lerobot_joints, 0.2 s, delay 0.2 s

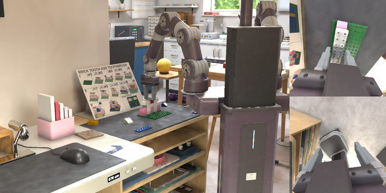R joints 10 0 32 123 0 25 9, 313 -232 856, -1 0 -100, -33 -95 0, 94. L joints 24 20 32 95 -1 33 -71, 407 345 825, 0 1 -100, -73 -68 0, 42. Torso joints 613. Base. Camera -1666 717 1319, 96 -16 -23, -16 -99 0
{"right_j1.pos": 9.8, "right_j2.pos": -0.5, "right_j3.pos": 32.3, "right_j4.pos": 123.4, "right_j5.pos": -0.1, "right_j6.pos": 25.0, "right_j7.pos": 9.3, "right_grip.pos": 100, "left_j1.pos": 24.1, "left_j2.pos": 20.1, "left_j3.pos": 31.9, "left_j4.pos": 94.6, "left_j5.pos": -0.6, "left_j6.pos": 33.3, "left_j7.pos": -70.7, "left_grip.pos": 45, "t1.pos": 612.6, "forward.pos": 0.0, "left.pos": 0.0, "turn_left.pos": 0.0}

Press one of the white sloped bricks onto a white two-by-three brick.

{"right_j1.pos": 9.8, "right_j2.pos": -0.5, "right_j3.pos": 32.4, "right_j4.pos": 123.4, "right_j5.pos": -0.1, "right_j6.pos": 24.9, "right_j7.pos": 9.3, "right_grip.pos": 100, "left_j1.pos": 24.3, "left_j2.pos": 19.5, "left_j3.pos": 31.4, "left_j4.pos": 94.7, "left_j5.pos": -0.8, "left_j6.pos": 34.5, "left_j7.pos": -69.8, "left_grip.pos": 46, "t1.pos": 612.8, "forward.pos": 0.0, "left.pos": 0.0, "turn_left.pos": 0.0}
